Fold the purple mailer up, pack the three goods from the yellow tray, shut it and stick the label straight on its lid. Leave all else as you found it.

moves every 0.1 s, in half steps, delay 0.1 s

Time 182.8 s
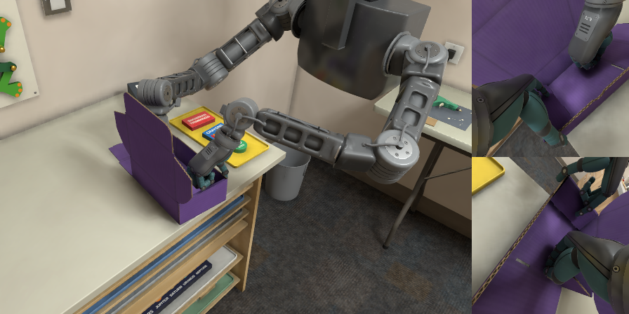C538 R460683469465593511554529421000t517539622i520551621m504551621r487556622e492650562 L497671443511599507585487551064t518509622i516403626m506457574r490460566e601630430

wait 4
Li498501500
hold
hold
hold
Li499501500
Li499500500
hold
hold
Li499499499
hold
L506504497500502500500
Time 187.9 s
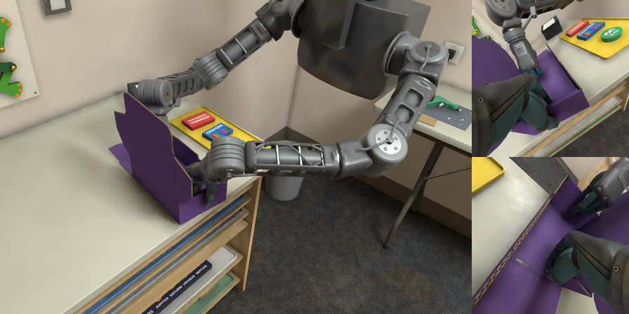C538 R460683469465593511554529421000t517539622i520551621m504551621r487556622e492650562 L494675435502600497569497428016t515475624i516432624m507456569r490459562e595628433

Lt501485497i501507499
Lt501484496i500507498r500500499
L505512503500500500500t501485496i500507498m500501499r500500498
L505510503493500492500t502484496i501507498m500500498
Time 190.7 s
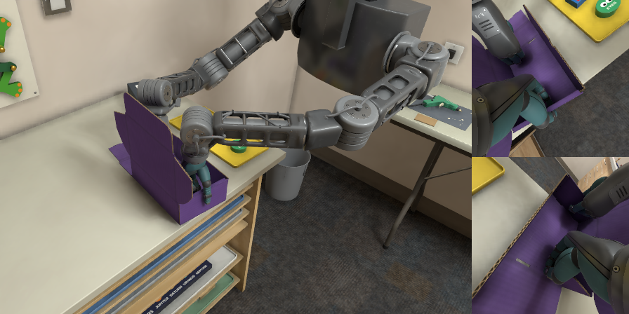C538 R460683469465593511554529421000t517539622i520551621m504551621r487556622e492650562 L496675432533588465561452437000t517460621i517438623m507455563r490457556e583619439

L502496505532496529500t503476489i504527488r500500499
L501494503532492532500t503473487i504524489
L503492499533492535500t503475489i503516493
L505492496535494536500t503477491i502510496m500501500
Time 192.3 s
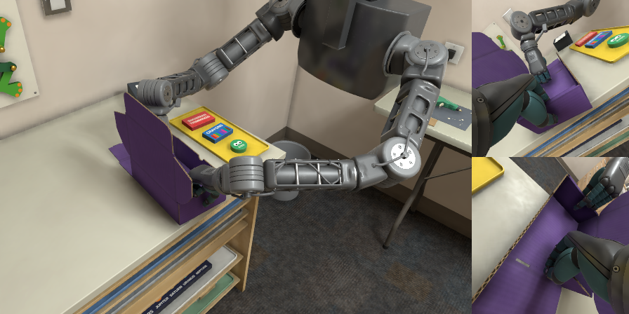C538 R460683469465593511554529421000t517538622i520551620m504551621r487556622e492650562 L495673433484598511571519432007t514469625i515437626m506459566r490460566e604635431

Lm500495517
Lm500495517
L504548505t501499500m500494518
L504538505t501499500m499494518
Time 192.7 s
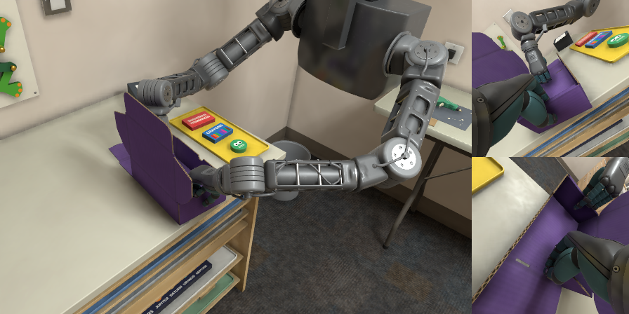C538 R460683469465593511554529421000t517538622i520550620m504551621r487556622e492650562 L495673432483598511571520432006t514468624i515438626m507458567r490460566e604635431

L508526507t501502500i500498500m498494518
R504518509 L508514507m498495518e493492501
R504508509t502523490i500493498 L504502509t500504500i499496500m499495518e492486498
R505504507t501509497i500497499 L502494508t500508500i499492500m500495516
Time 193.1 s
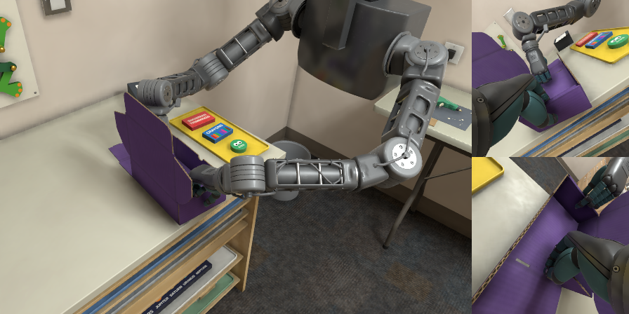C538 R460683469465593511554530421000t517539622i520551621m504551621r487556622e492650562 L496672432485598511572519433009t515470624i516436626m506457576r490460566e604633430

R506496506t500499500i500500499m500501500r500501500 L502490508m499495513
R505464503t500497500i500501499m500503500r500503500 L505494503i500496500m499497505
R503426499t500495500i500502499m500504500r500505500 Lm500503492
R502412492498508496500 Lm501504487
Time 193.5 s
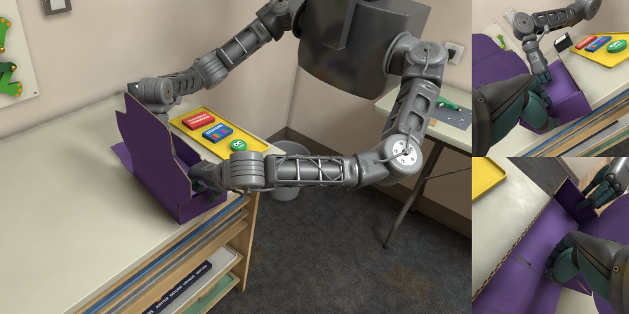C538 R461680470466593512554530421001t517537622i519554621m504552621r487557622e491649562 L496670433487598512572518433021t515477624i515429626m505452590r490460566e603632430

R509428489494518490500t500498500i500501500 Lm501504488
R514456487492528482500t500498500i500499501m500503501r500503500
R514474487489536478500t499497501i501504502m500506502r500505500
R512486486488540477500t499497502i501507503m500507503 Lm500500498
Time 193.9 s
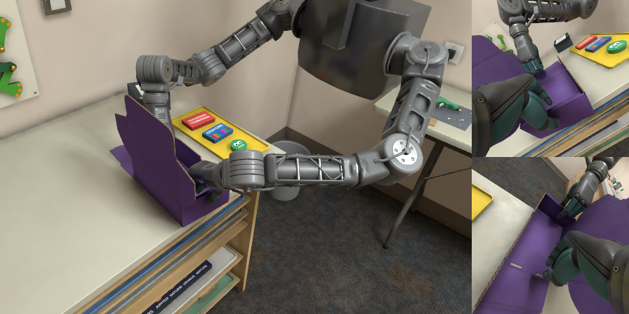C538 R463665468475596512544522413008t517533622i519555622m504557622r487562622e490645558 L496670433487598512572517432020t515477624i515429626m506456576r490460566e603632430

R512490484488540477500t499497502i501507503
R513492485488540477500i501505502m500503502
R516492484488542477500t499499500i501503501m500502501
R516494484488542477500
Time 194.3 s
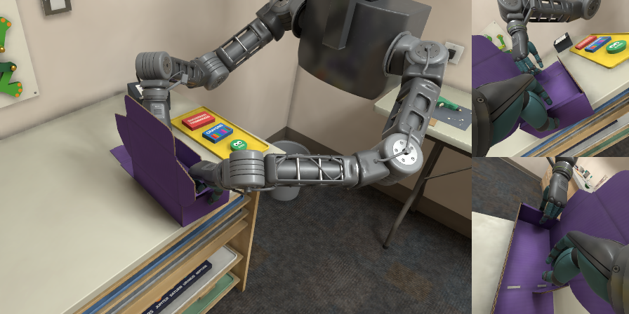C538 R466662464494600508519509402019t516529625i521563625m504563625r487565622e493649558 L496670432487598512572517432020t515477624i515429626m506456574r490460566e603632430

R516494484486540476500
R515494486486540476500i500501500
R515494486488540477500
R510496490493526484500
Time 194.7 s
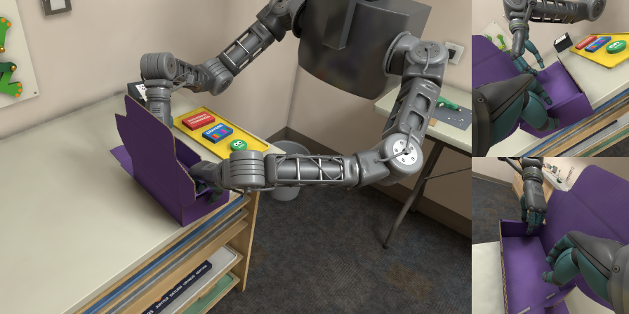C538 R470661461510599499494499400020t515529624i521564625m504564625r487565622e496653559 L496670432487598512572517432020t515477624i515429626m506456574r490460566e603632430

hold
R498502499500502500500
hold
hold
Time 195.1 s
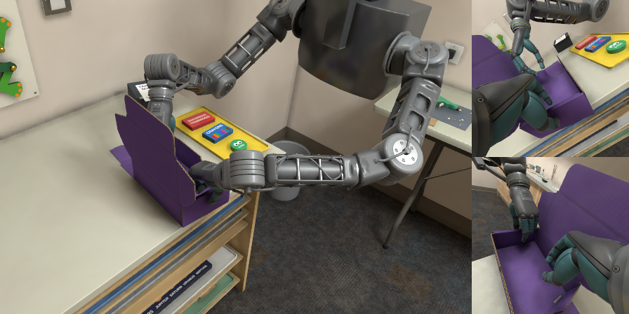C538 R471660459516598494482497402020t515529624i521565625m504564625r487565622e498655558 L496670432487598512572517432020t515477624i515429626m506456574r490460566e603632430

hold
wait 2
L497502501
hold
L497500501
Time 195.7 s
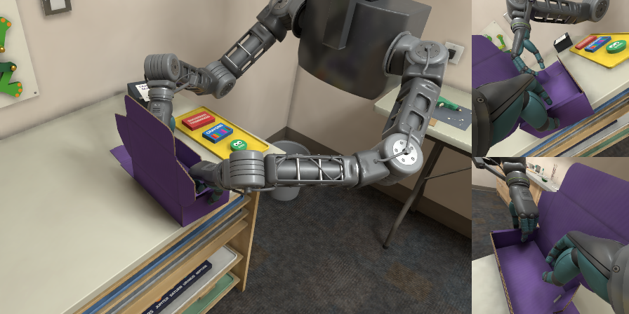C538 R471660459516598494482497402020t515529624i521565625m504564625r487565622e498655559 L496670433487598512572517432020t515477624i515429626m506456574r490460566e603632430

hold
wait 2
Rt500496501i500505502m500498498r500499500
Rt499485502i498518503m501486488r501491495
Rt500471502i496531501m501482471r502477477
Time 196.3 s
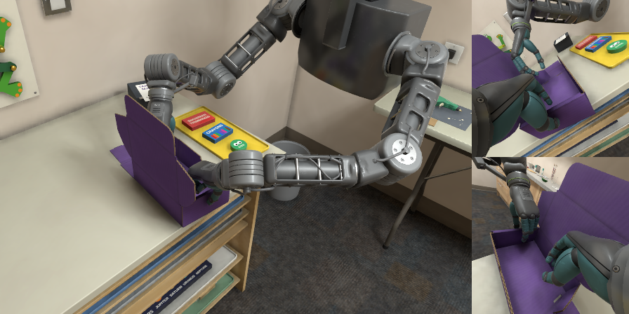C538 R471660459516598494482497402023t515527625i521568627m504562623r487565622e498655559 L496670433487598512572517432020t515477624i515429626m506456574r490460566e603632430

Rt500466499i495533497m502484459r502475456
Rt501474496i496522495m501493465r502486456
hold
Rm500500493r500502488
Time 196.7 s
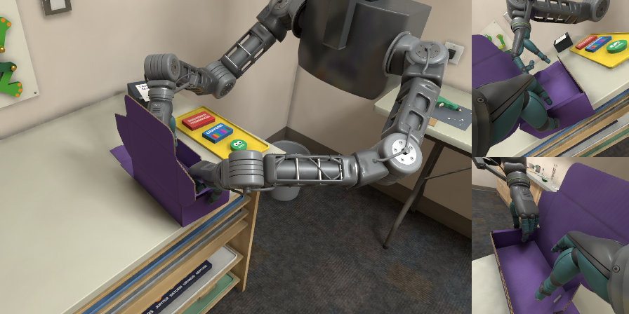C538 R471660459516598494482497402067t515491624i516602625m506543578r490538574e498655559 L496670433487598512572517432020t515477624i515429626m506456574r490460566e603632430

hold
Rm500500499r500501497
hold
hold
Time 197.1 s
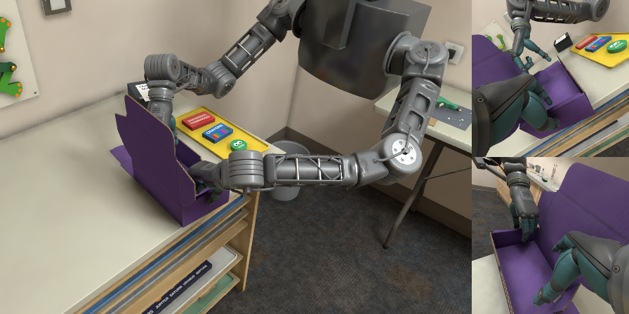C538 R471660459516598494482497402069t515488623i516602625m506543575r490540566e498655559 L496670433487598512572517432020t515477624i515429626m506456574r490460566e603632430

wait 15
R500494500e496492502 L500494500e500496500
R500480500e496478502 L500480500e500482500
R500464500e499464502 L499464502e500466500
R500456500e502458501 L500458500e500458500
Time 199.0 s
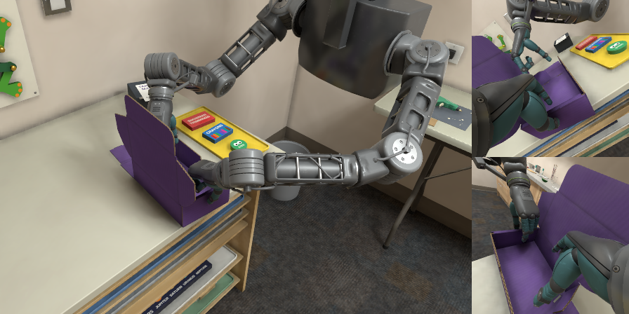C538 R471658460516598494482497402069t515488623i516602625m506543575r490540566e498651559 L496667433487598512572517432020t515477624i515429626m506456574r490460566e603628430

R500464500e502462501 L500464500e500462500
R500480500e502478501 L500480500e500478500
hold
hold
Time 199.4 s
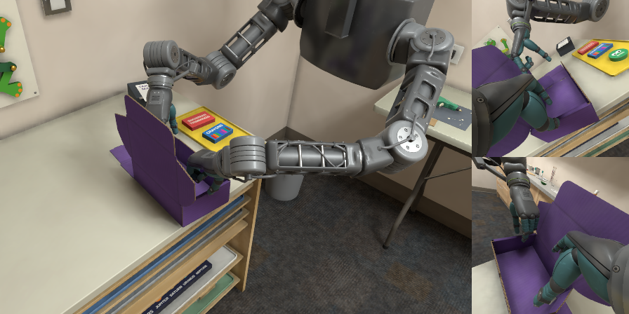C538 R471651459516598494482497402070t515488623i516602625m506543575r490540566e498646559 L496661433487598512572517432020t515478624i515429626m506456574r490460566e603623431

L500500500
hold
hold
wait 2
R510508490497520494500t500504501i500498500 L494488506501486498500t500502500i500498500
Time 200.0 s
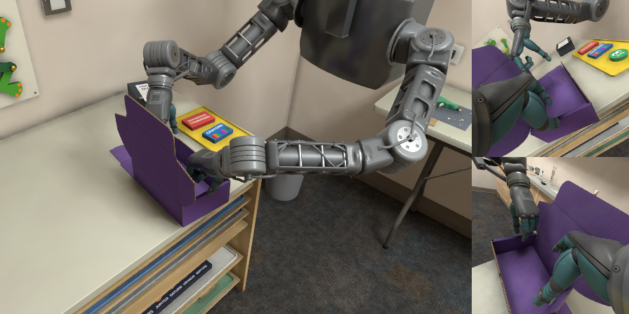C538 R471651459516598494482497402070t515488623i516602625m506543575r490540566e498646559 L496661433487598512572517432020t515478624i515429626m506456574r490460566e602623431

R521514480493540484500t500511502i500495501e513520514 L490480513500472496500t500514500i500486500
R531520474490552481500e519526515 L487486518499460493500t500525500i500475500
R527520476490552481500t499508501i499501499e516524516 L485498519498456492500t500524500i500477500
R528522479489552482500e520526514 L481502521498452492500
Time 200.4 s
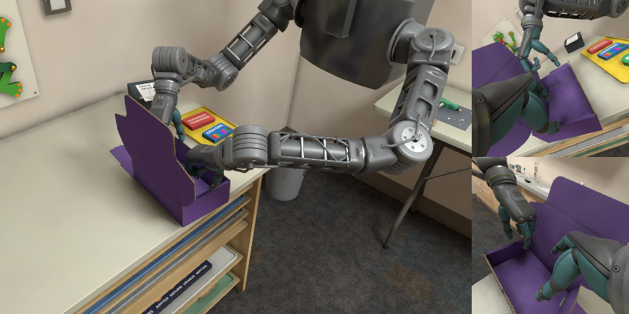C538 R476654455523596484456495411055t515498625i516593627m506543575r490540566e501651561 L494659435489599509585514449048t515496625i515409626m506456574r490460566e606622429

R525522489491550483500t500502500e517522519 L479502520498452492500i500496499
R520518514493538492500t500502500i500506499e513522530 L481504521499452493500
R508514543500520500500t501514501i501493501m500500498r500500498 L480504523499452493500
R494512575504502509500t500499500i500503499m500501500r500500501 L480506523499450493500
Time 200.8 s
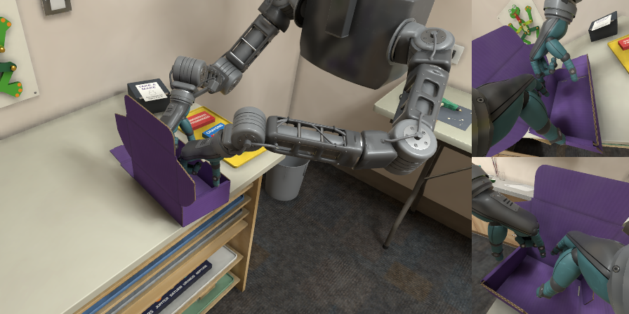C538 R480658455524593471431496428052t515502625i515595627m506543574r490540566e504655567 L490660439492600504598508480062t515505624i515402625m506456574r490460566e605621428

R485508595507488516500t500496499i500505498r500500501 L480506523498450492500
R482506605510480519500m500500501r500500501 L482508520498450492500
R483506603510478519500 L483514518498452492500
R482508600510480519500 L484528516499458493500
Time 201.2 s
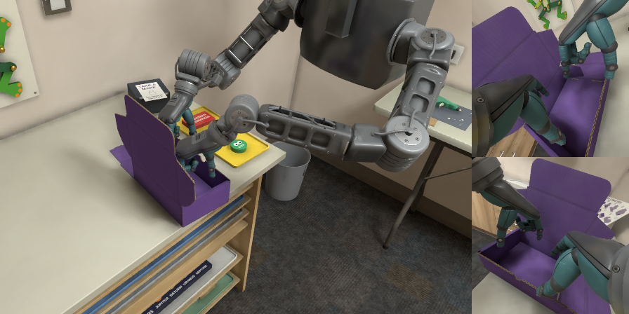C538 R477660474516596478437492422053t515501624i515593627m506544574r490540566e501657586 L486661443497600501599503515062t515505624i515402625m506456574r490460566e600620431

R484508601510480519500t500501500 L484546516498464495500
R483508603510480519500t500516501i500493501m500500498r500500498 L490572513499478497500
R483506603510480519500t500500501i500505498m501500500r500500499 L496590507e492530518
R483508603510480519500t500496500i500507498m500500501r500500501 L502586501
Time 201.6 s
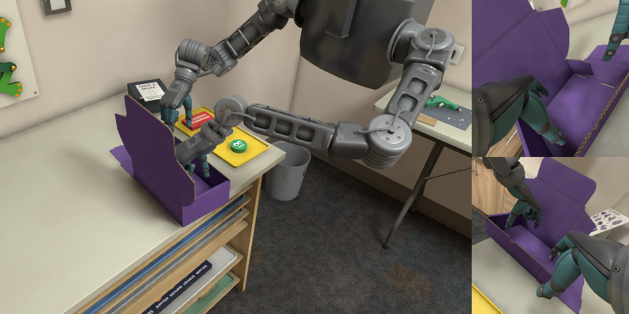C538 R473661495504599485450489414043t515508625i516588628m506544573r490540565e499653607 L484672446500600501594500535062t515505624i515402625m506456574r490460566e596625435

R485508595509480517500m500500501r500500501 L500562500
R491504561507486511500 L494532503
L486512508
R500500500 L482512511t502498500
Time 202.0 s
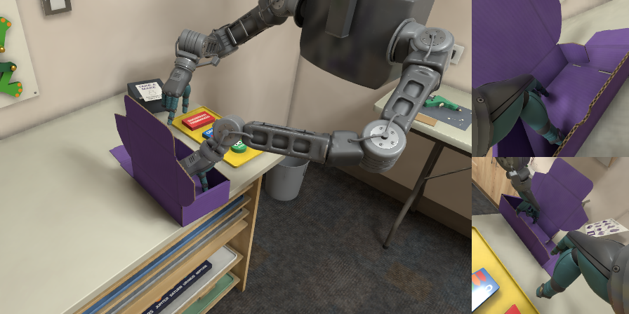C538 R471663511495599490462489408053t515500625i515593627m506544575r490540566e500647621 L483682446499600500594501535063t513507624i514403625m506456574r490460566e595628437

Rt500508501i499500500m500500499 L482512515t502496501
Rt501524500i500484502m500500497r500500497 L489516515i502499501
Rt502537496i502469500 L497520510t503495501
Rt502532494i502468498m500500497r500500497 Lt504494501i503500500
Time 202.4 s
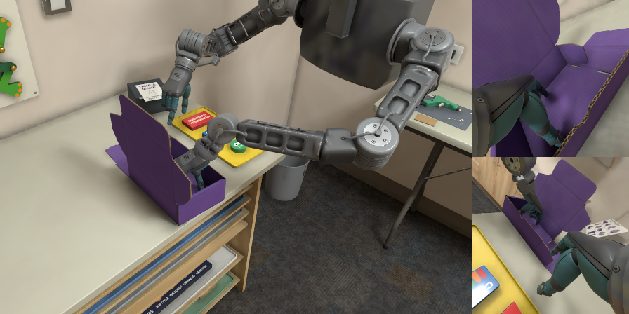C538 R471663511496599491462490408033t516516625i515584629m506544572r490540564e500647621 L479682448499600500594501535065t512509623i513401626m506456574r490460566e592628439

Rt499478500i499519497m500500502r500500502 L502520505t504493502
Rt498487503i498511499m500500503 Lt503487503i502506501m500500499r500500498
Rt499483501i499512497m500500502 L503520506t503479503i502514502m500500497r500500497
Rt500486499i500510498m500500501 Lt503471503i502521502
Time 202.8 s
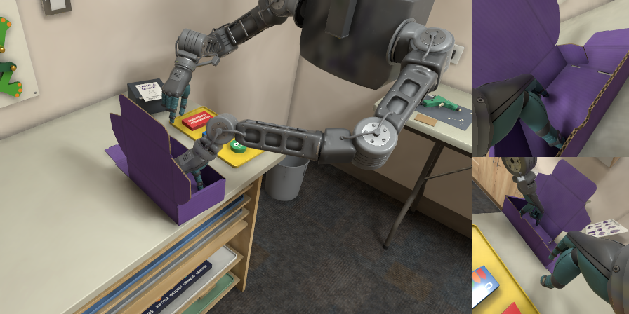C538 R471663511496599491462490408030t515516625i515580627m506543574r490540565e500647621 L479682448499600500594501535064t513509623i514405627m506456574r490460565e592628440

Rt500483500i500515499 Lt503469502i502522501m500500497r500500497
Rt500488500 Lt503475501m500500497r500500497
Lt502482501i501508500m500500497
R504502505 Lt502490501i501501499m500500497r500499497
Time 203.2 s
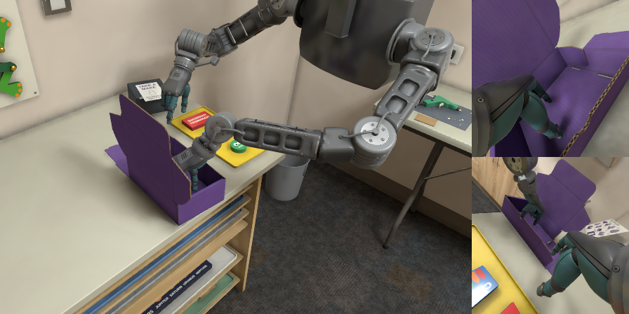C538 R470663511496599491462490408052t515501625i515593626m506543574r490540566e500647621 L478681448499600500594501535038t513492626i515423629m506456569r490460561e591628440

R505502507 Lt501499500i500492499m500500497
L511528504499500497500t502504499i500488498m500500497r500499497
Lt502507499i500485498m500500497
Lt502509500i500484498m500499498r500499499
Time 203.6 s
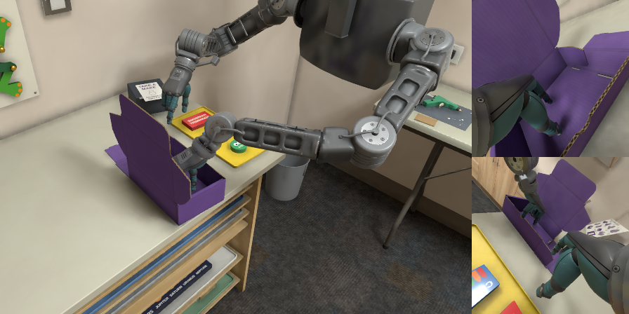C538 R471663511496599491462490408053t515501625i515593626m506543574r490540566e500647622 L478681448499600500594501534036t514490626i515423629m506456566r490459558e591628440

Lt501510499i500483497m500500501r500499501
R503508502 Lt501510499i500488497m500500503r500500502
R507528499 Lt501506499i500494498m500501504r500501503
R508546498 Lt501504500i500497499m500500501r500500501
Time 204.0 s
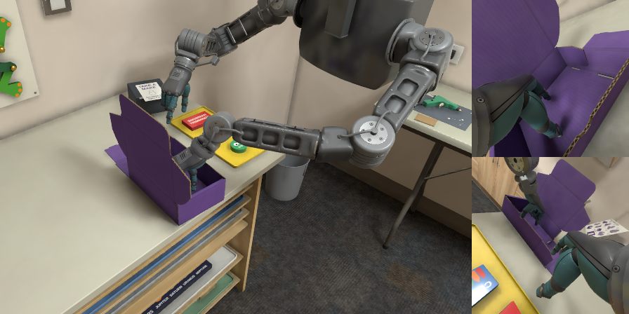C538 R470664511495599491462490408053t515501625i515593626m506543574r490540566e501648622 L478681448500600500594500535044t514493626i515412628m506456567r490458559e591627440

R505554496500498500500 Lt501506500i500495499
R497548494500494500500 Lt501508500i500494498
R478526483501482498500 Lt501509499i500492498m500500501r500500501
R459504475503470499500 Lt501509499i500493498
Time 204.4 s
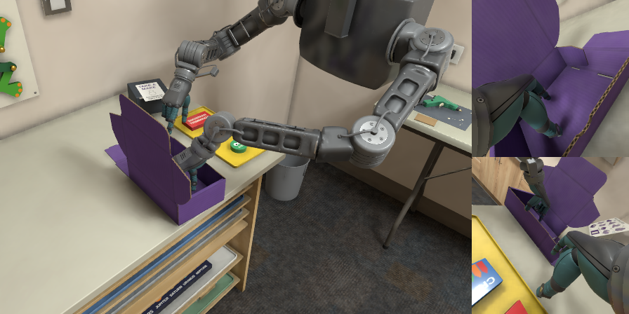C538 R470672510496599491463490407053t515501625i515593626m506543574r490540566e503649622 L478681448500600500594500535043t514492626i515412628m506456567r490458560e591627440

R453494469503464499500 Lt501507499i500495498
R461496467503462499500 Lt501508499i500494498
R471496465503462499500 Lt501509499i500493498m500500501
R480496463503460499500 Li500492498r500501501
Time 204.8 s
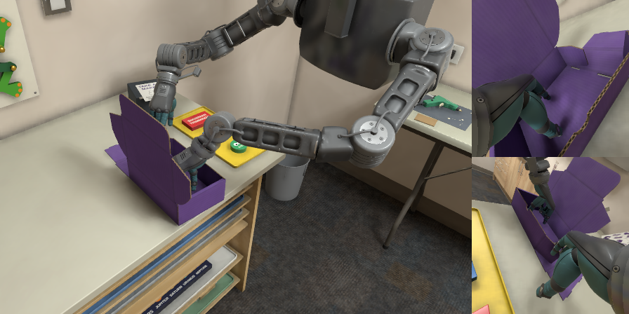C538 R461673503499600492490492401052t515501625i515592626m506543574r490540566e493646610 L478681448500600500594500535044t514493625i515412628m506456568r490458561e591627440

R488496461503460499500i499502499 Lt501510500m500500502r500501502
R498498460503460499500
R505500459503462502500i500503499 Lt501510499i500492498m500500502r500500502
R514502460503462502500 Lt501507499i500496499
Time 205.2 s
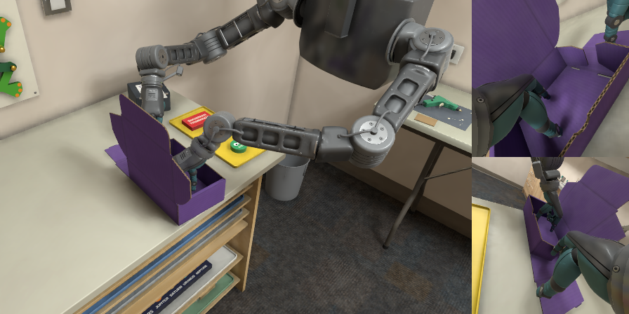C538 R458671494501600494518494402052t515501625i515592625m506543574r490540566e489644597 L478681448500600500594499535046t514493626i515409628m506456570r490459562e591627440

R524502461504462500500i500503500 Lt501502500i500502500m500501500r500500499
R536502465504462500500 Lt501498500i500506500m500500497r500500497
R544504475502462501500 Lt501500500i500503499
R551506487500466500500 Lt501502500i500499499m500500497r500500497
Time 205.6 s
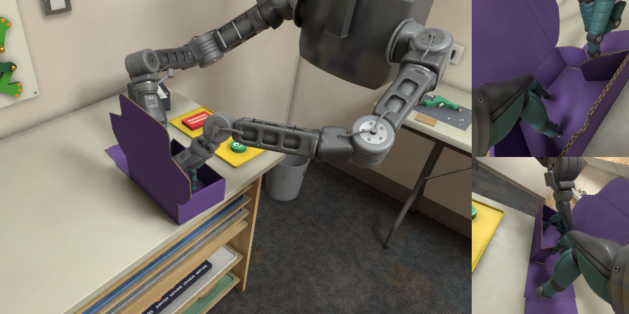C538 R462671486501600497544497410053t515501625i514594625m506543574r490540566e487642585 L478681448501600500594499535044t514493626i515413628m506456569r490459561e591627440

R555508504500472500500 Lt501504500i500497499m500500497r500499497
R551506515500478500500i501500500 Lt501506500i500495499m500500497
R535506515 Lt501507499i500494498m500499499
R508496507501498498500t500494500i502506500 Lm500500501r500500501
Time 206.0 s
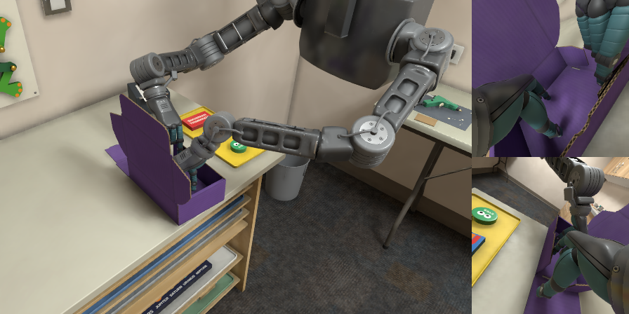C538 R471672486501600496560496420053t515501625i513594625m506543574r490540566e488643586 L478681448500600500594500534045t513495626i515413628m506456565r490458558e591627440

R471468498499508497500i503507500 Lt503500500i500498499m500500501
R444444498498516496500i503506500 Li500497499m500500499r500499499
R430444513497524494500 Lt502504500i499495498
R436466532499530490500i499498500 Lt502505500i499493498r500500499
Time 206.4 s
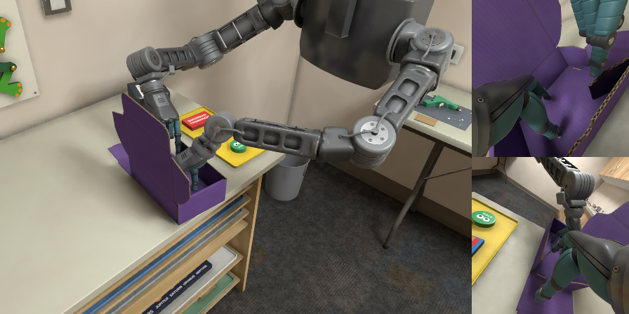C538 R464664486503600495554494416063t515495625i516602625m506543574r490540566e485639584 L478681448500600500594500534045t513495625i516414628m506456566r490458558e591628440

R450488543499540486500i499497500 Lt502506500i499492498m500500501r500501502
R464500544501546482500i499498500 Li499491498m500500503r500501503
R467508546502550480500 Li500492498m500500504r500501503
R462508550502550480500 Lt502502500i500497499m500500502
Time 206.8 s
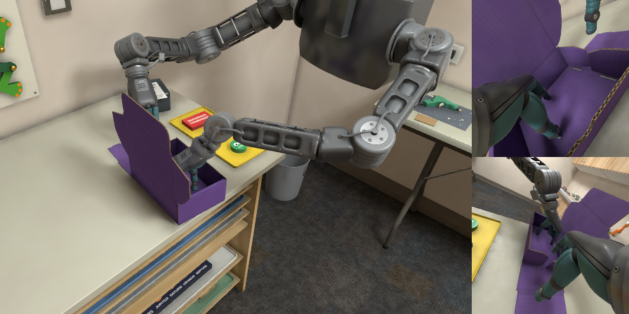C538 R454661493512599493527490404062t515495625i515599625m506543574r490540566e485640593 L478681448500600500594500534046t513495626i515412628m506456567r490458560e591627440

R463508553502550480500 Lt502497500i500502499m500500499r500500499
R462508554502550480500 Lt502494500i500505499m500500497r500499497
R463508553502550480500 Lm500500497
R462508554502550480500 Lt502497500i500503499m500500497r500499498
